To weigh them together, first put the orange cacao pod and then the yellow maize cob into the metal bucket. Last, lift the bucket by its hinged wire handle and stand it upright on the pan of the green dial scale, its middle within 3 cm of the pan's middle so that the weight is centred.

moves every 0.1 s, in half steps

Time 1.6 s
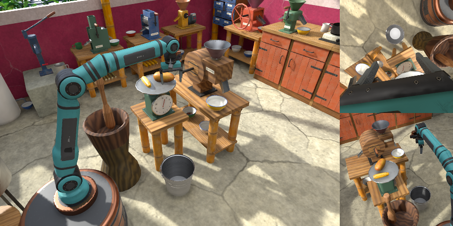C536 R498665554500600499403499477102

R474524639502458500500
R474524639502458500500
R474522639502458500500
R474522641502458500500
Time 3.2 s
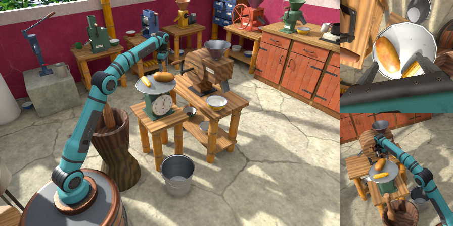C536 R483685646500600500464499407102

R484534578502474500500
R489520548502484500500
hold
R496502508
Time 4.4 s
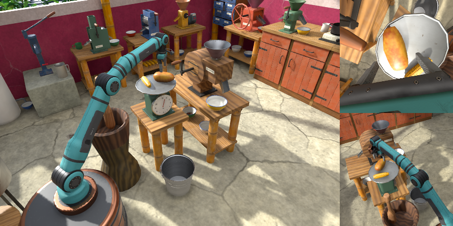C536 R481691657500600500476500403102

R496494498
hold
hold
R498516500
R498534502
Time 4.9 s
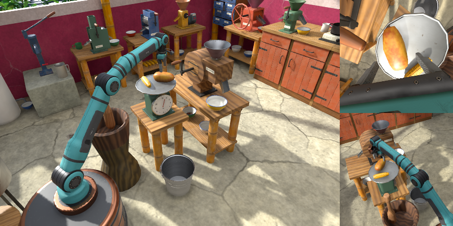C536 R481691657500600500476500403102

R498556502
R498566502
R498572500
R498570498
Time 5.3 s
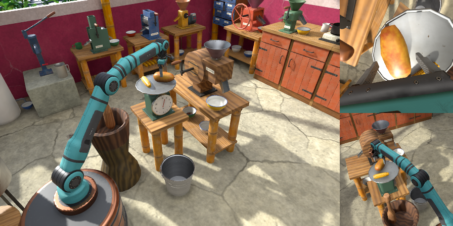C536 R481703657500600500476500403102

R498562498
R498548498
R498528498
hold
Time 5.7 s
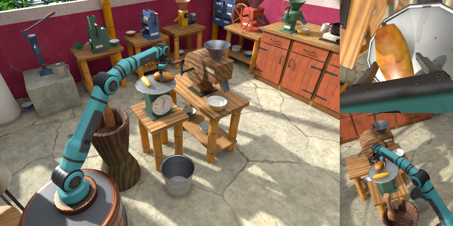C536 R481711657500600500476500403102

hold
R498496500500498500492
hold
R498498500500500500492
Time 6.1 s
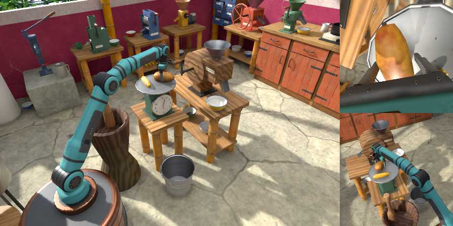C536 R481711657499600500477500403093

R498498500500500500492
hold
R498496498500500500492
hold
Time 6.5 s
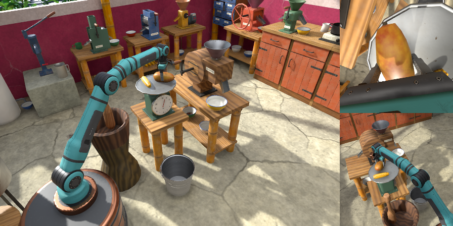C536 R481711657499600500477500403079

R498496498500500500492
hold
hold
R498494498
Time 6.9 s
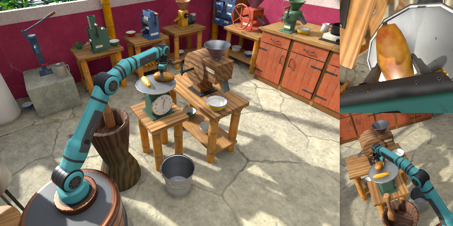C536 R481711657499600500477500403077

R498480498500500498492
R498458498
R498428496
R498406490500500500500
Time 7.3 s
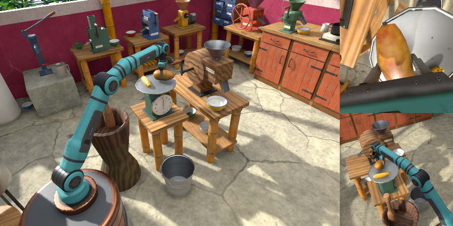C536 R481705657500600500477500403076

R503402474
R505414458
R507438452
R505462458
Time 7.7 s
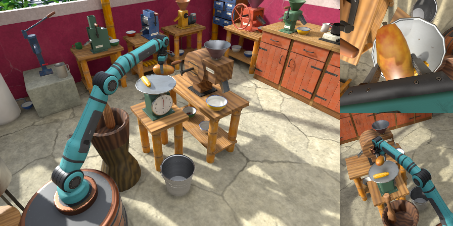C536 R482692651500600500477500403076

R505482472
hold
hold
hold
hold
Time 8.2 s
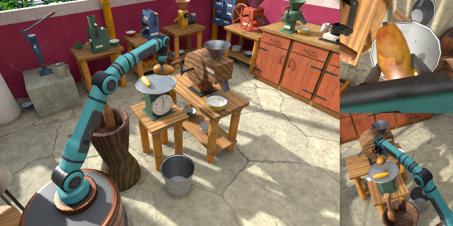C536 R483691648500600500477500403076

R501494476500504500500
R507494450500508500500
R517492412500514500500
R521490387502518498500
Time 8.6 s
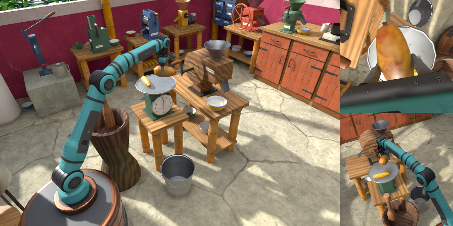C536 R485691640500600500472500404076

R526492369502522498500
R528496361500524498500
R528502359500526500500
R530510359500526500500
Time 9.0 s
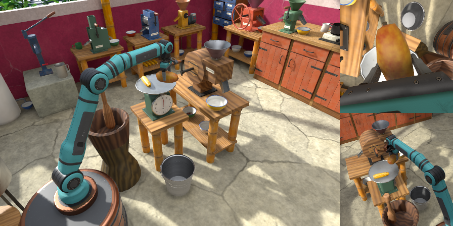C536 R489691620500600501461501408076

R530516359500526498500
R530524359500528498500
R528534363500530498500
R528544367500530498500
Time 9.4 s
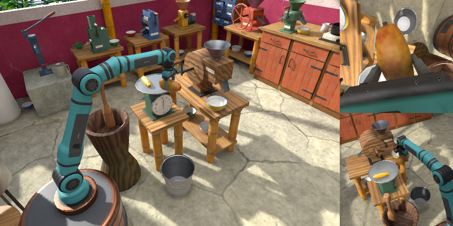C536 R495697595501600501445502417076

R528556373500530498500
R528566379500532498500
R527580387500532500500
R525588393502532500500
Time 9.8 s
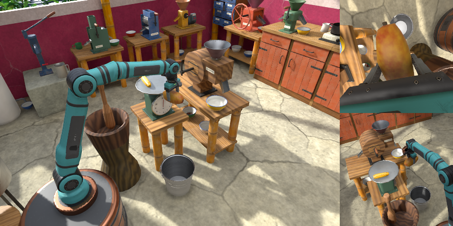C536 R500707577502600501432502427076

R525600403502532498500
R523608413502532498500
R520616427500532498500
R518622436500532498500
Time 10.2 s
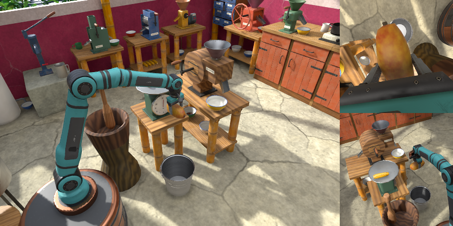C536 R504725562503600502420503440076

R516628446500530498500
R513632456502530498500
R513634466502528500500
R511636472502526500500
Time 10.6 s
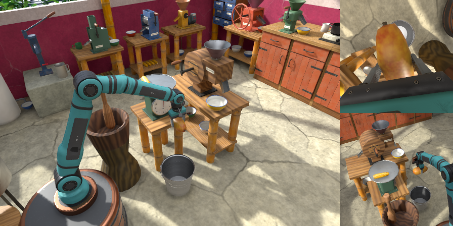C536 R507748554504600502411504455076

R509638480502526500500
R508638486502524498500
R506638492502524498500
R506638496502524498500
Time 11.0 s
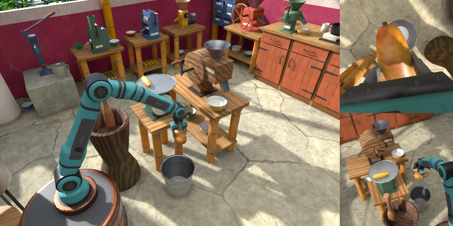C536 R509775552504600503405505470076

R506638498502524500500
R506640498502524500500
R506640498502522500500
R506640498502522498500
